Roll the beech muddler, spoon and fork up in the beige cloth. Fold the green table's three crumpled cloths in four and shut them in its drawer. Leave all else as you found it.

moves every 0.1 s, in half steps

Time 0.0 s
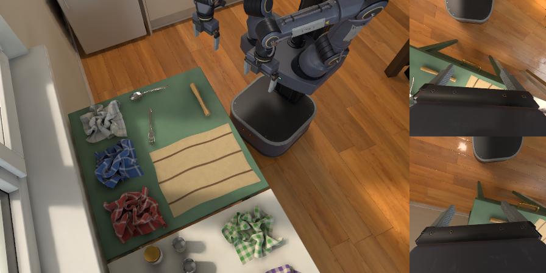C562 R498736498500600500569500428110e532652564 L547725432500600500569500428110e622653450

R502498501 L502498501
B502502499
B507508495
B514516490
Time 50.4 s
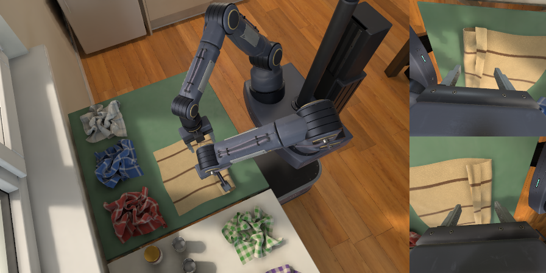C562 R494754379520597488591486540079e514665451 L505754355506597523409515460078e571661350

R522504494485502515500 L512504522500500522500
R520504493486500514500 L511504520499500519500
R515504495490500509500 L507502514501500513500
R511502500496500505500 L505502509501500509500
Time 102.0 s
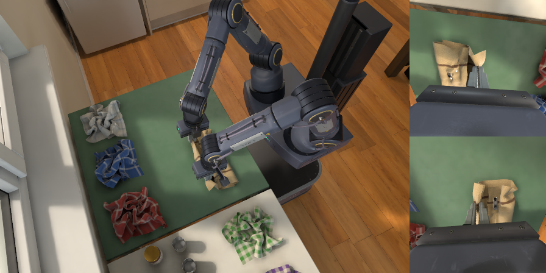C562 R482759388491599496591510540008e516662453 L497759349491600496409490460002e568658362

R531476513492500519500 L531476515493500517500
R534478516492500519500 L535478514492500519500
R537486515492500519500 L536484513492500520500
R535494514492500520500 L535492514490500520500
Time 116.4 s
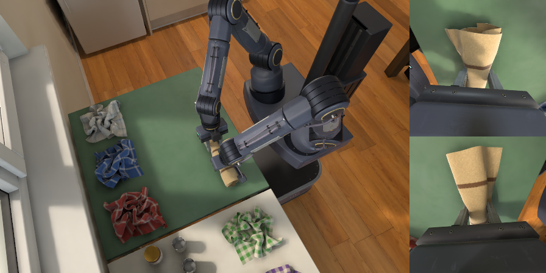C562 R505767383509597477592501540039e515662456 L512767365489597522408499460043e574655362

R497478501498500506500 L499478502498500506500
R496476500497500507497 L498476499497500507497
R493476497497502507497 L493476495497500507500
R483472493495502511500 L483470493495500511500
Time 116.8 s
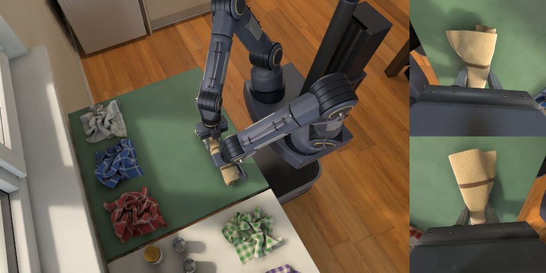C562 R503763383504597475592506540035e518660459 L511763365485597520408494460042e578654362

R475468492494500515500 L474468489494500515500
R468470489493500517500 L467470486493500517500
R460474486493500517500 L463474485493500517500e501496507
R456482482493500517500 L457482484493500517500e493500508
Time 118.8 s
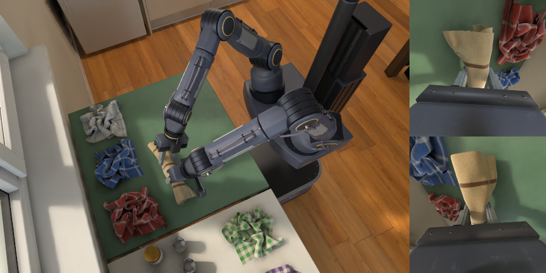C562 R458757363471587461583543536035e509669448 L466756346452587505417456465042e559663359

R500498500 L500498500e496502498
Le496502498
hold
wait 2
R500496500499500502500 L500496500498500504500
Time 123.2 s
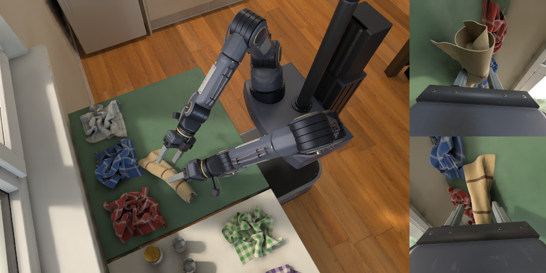C562 R459754363446569451565571528068e529662437 L466757345415552489451416478042e566667344

R492494499509500473505
R493498497509500471500
R493502497511500474500
R493504497510498476500
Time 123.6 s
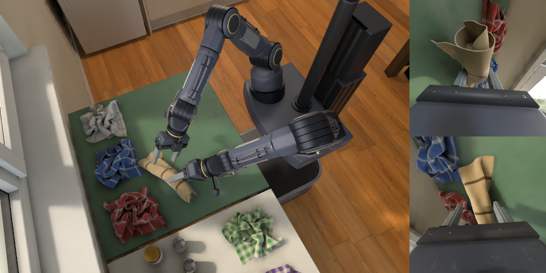C562 R456754363460581457577555533073e512667448 L466757345415552489451416478042e566667344

R493504495507498477500
R493510497506500481500
R493516495506500485500
R493522495505500487500
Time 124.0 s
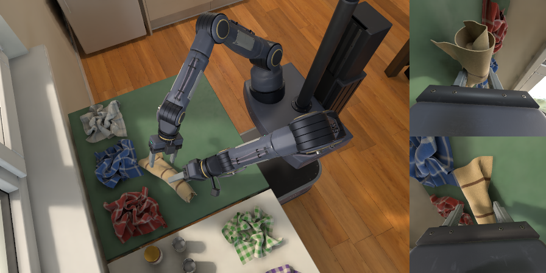C562 R454756362474589462584540537073e505674447 L466757345415552489451416478042e566667344

R495526496504500491500
R497528497502500494500
R496526498501500498497
R498520499
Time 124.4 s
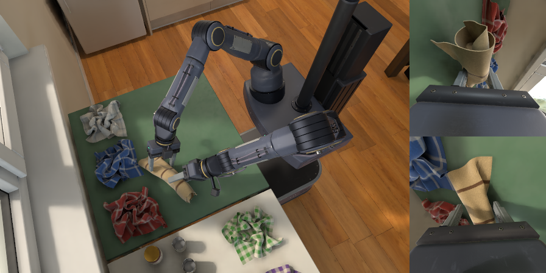C562 R453762361480591465586534538073e501678445 L466757345415552489451416478042e566667344

R497516501
R500512500
R500506500500500500497
R502502501
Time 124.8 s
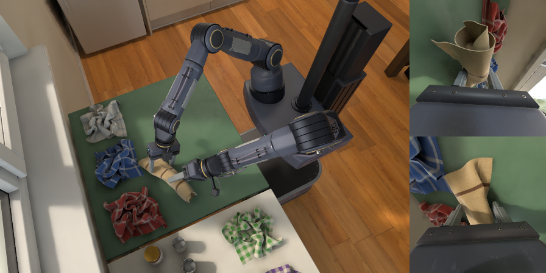C562 R452765361479591465586534538069e501680444 L466757345415552489451416478042e566667344

hold
hold
hold
R501498503500500500503
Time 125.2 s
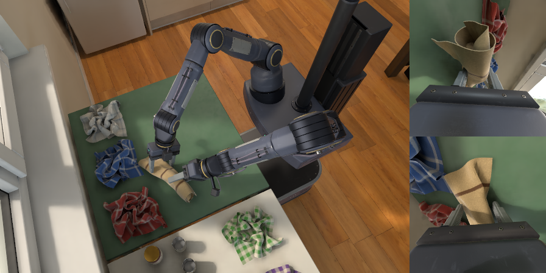C562 R452765361479591465586534538070e500680444 L466757345415552489451416478042e566667344

hold
R502498501
hold
R502498501500500500497
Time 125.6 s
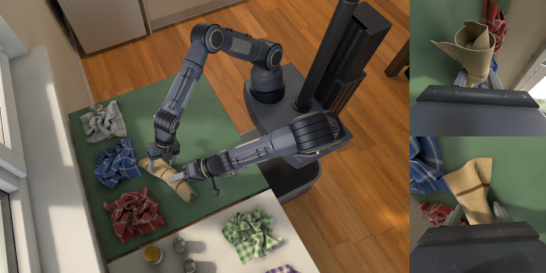C562 R452765361479591465586534538073e500680444 L466757345415552489451416478042e566667344

hold
hold
hold
hold
hold
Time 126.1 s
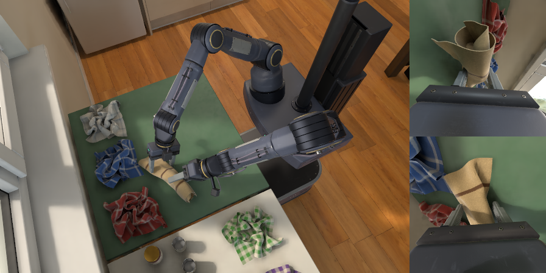C562 R452765361480591465586534538070e500680444 L466757345415552489451416478042e566667344

R500498500
R500500500500500500503
R500500500500500500496
R498500499
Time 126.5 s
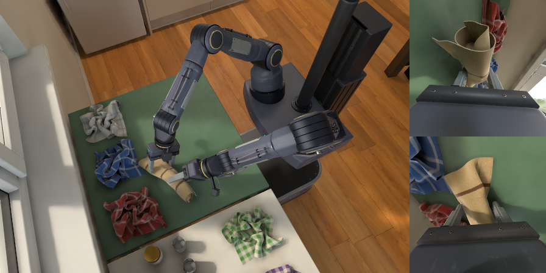C562 R452765361480591465586534538070e500680444 L466757345415552489451416478042e566667344

R498500499
R498502499
R497502501500500500496
hold
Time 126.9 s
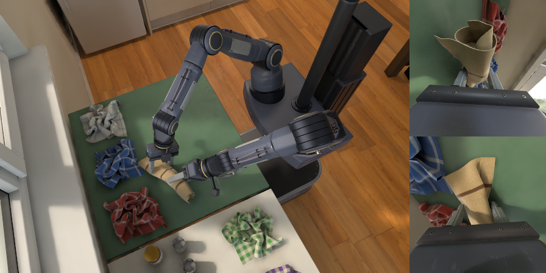C562 R451766360480591465586534538062e500681443 L466757345415552489451416478042e566667344

R500500500498500499496
hold
R501500503500500500496
R501500503
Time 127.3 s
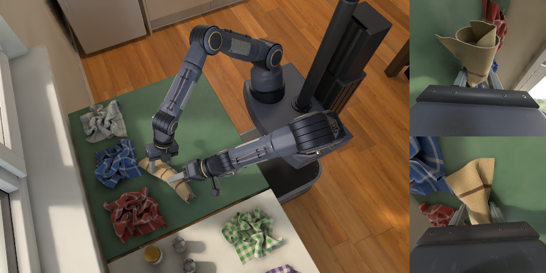C562 R451766360480591465586534538054e500681443 L466757345415552489451416478042e566667344

R502500501500500500496
hold
R502500501500500500496
hold
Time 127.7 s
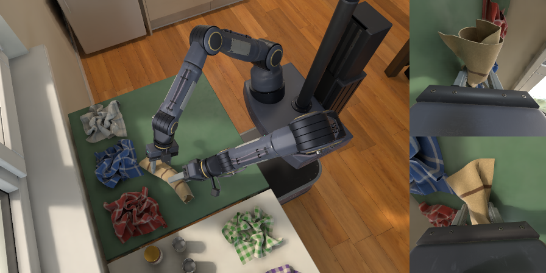C562 R451766360480591465586534538046e500681443 L466757345415552489451416479042e566667344

R502498501500500500496
hold
R501498503500500500496
hold
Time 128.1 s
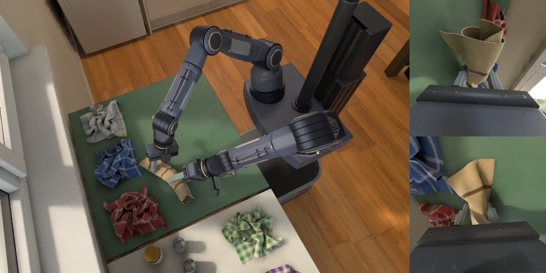C562 R451766360480591465586534538039e500681443 L466757345415552489451416479042e566667344

R501498503500500500497
R502498501
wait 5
R502498501500500500496
hold
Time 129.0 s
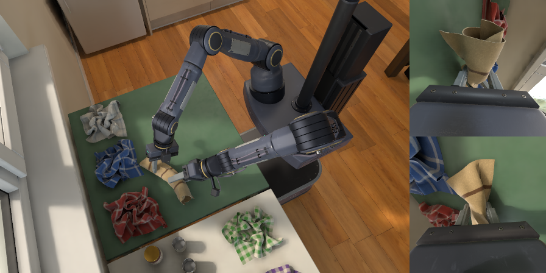C562 R451766360480591465586534538036e500681443 L466757345415552489451416479042e566667344

hold
hold
R501498503499502502496
hold
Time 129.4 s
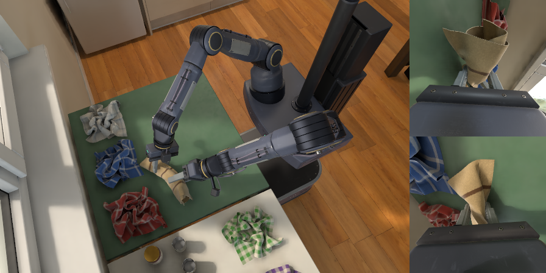C562 R451766360479591465586534538033e500681443 L466757345415552489451416479042e566667344

R502500501500500500500
hold
R502498501498500499496
hold
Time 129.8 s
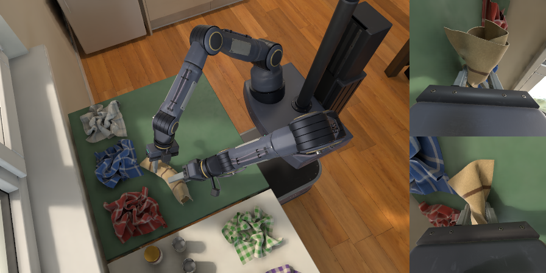C562 R451766360479591465586534538032e500681443 L466757345415552489451416479042e566667344

hold
hold
L502496501
R501496503499500502500 L500496500
R503490503498502504500 L500494500
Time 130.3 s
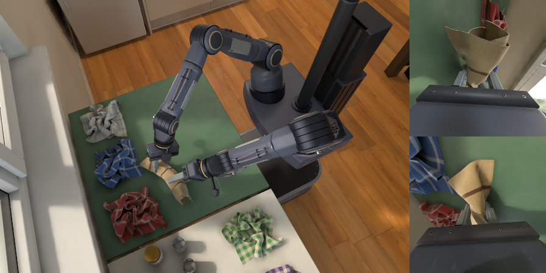C562 R451766360479591464586535538032e500681443 L466757345415552489451415479042e566667344

R506484502498502506500 L500494500
R507480503497500507496 L498490499
R509478504496500509500 L496490500
R509476506496500509500 L496490500
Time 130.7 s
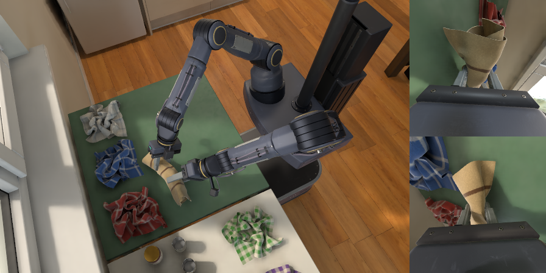C562 R453762361473589462584541537030e503677445 L465755345415552489451416479042e566666345

R509474504496500509500 L496490498
R508474501494500509496 L496490498
R507478503497500507500 L496490500
R507480505497500507500 L497490501
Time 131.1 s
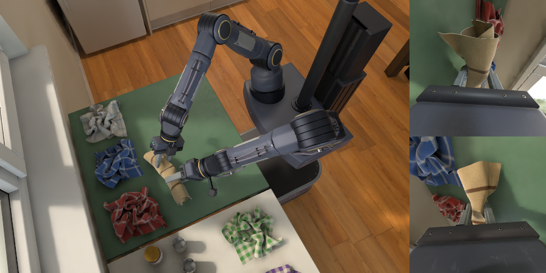C562 R454757361468586460581547535026e507672446 L464754344415552489451416478042e566666345

R507484503497500507496 L498492499499500502500
R505488504 L498492499
R504494502499500502496
R502496501
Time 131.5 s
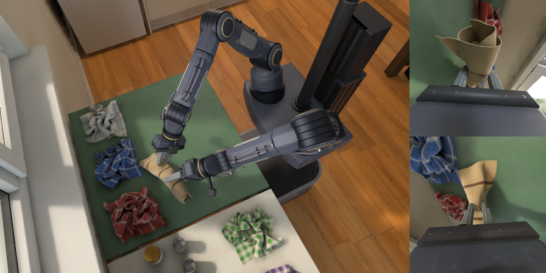C562 R455755362466584459580549535019e509670447 L463753344415552489451415479042e566665345

R502496501500500500496
hold
R502498501500500500496
hold
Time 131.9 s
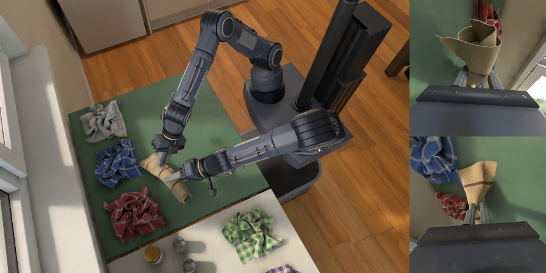C562 R455755362466584459580549535011e509670447 L463753344415552489451415479042e566665345

R501500503499500502497
hold
R502498501500500500497
hold
